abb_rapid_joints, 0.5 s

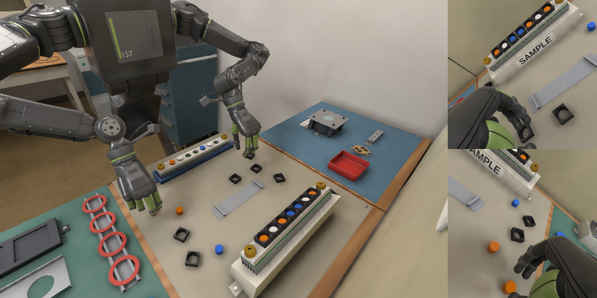R joints 78 51 -112 114 -153 58 -89, 464 -199 45, 0 1 -100, 100 -1 0, 25, tips 15 26 124, 23 67 125, 6 67 126, -10 40 66, -21 40 59. L joints 60 40 -80 111 30 -77 74, 489 126 88, 0 0 -100, -100 0 0, 25, tips 15 -27 124, 24 -67 126, 6 -67 125, -10 -40 66, -22 -39 60. Torso joints 466. Base. Camera 870 -289 520, -60 52 -61, 65 76 1
T_ROB_R: MoveAbsJ [78.1,50.9,-112.4,114.3,-153.3,58.4,-89.1], vmax, fine, tool0;
T_ROB_R: g_MoveTo 25.4;
T_ROB_R: Set_thumb [14.6,26.4,124.4];
T_ROB_R: Set_index [23.4,66.8,125.4];
T_ROB_R: Set_middle [6.1,66.8,125.6];
T_ROB_R: Set_ring [-10.3,39.9,65.9];
T_ROB_R: Set_little [-21.3,39.6,59.1];
T_ROB_L: MoveAbsJ [59.7,40.3,-79.8,111.4,30.0,-76.7,73.6], vmax, fine, tool0;
T_ROB_L: g_MoveTo 25.1;
T_ROB_L: Set_thumb [14.6,-26.7,124.5];
T_ROB_L: Set_index [23.7,-66.9,125.5];
T_ROB_L: Set_middle [6.1,-66.6,124.9];
T_ROB_L: Set_ring [-10.2,-40.4,66.2];
T_ROB_L: Set_little [-21.6,-38.6,59.7];
Set_torso [466.3];
Set_base [0.0,0.0,0.0];

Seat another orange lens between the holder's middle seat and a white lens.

T_ROB_R: MoveAbsJ [76.8,50.5,-112.5,113.2,-154.6,57.7,-88.4], vmax, fine, tool0;
T_ROB_R: g_MoveTo 25.8;
T_ROB_R: Set_thumb [14.8,26.4,124.4];
T_ROB_R: Set_index [23.4,66.9,125.5];
T_ROB_R: Set_middle [6.2,67.6,125.4];
T_ROB_R: Set_ring [-10.4,40.0,65.4];
T_ROB_R: Set_little [-21.0,39.6,59.2];
T_ROB_L: MoveAbsJ [59.6,40.3,-79.8,111.4,29.7,-76.6,73.7], vmax, fine, tool0;
T_ROB_L: Set_thumb [14.8,-26.7,124.2];
T_ROB_L: Set_index [23.7,-66.8,125.5];
T_ROB_L: Set_middle [6.1,-66.5,124.9];
T_ROB_L: Set_ring [-10.3,-40.2,65.6];
T_ROB_L: Set_little [-21.4,-38.5,59.8];
Set_base [0.0,-0.1,0.0];
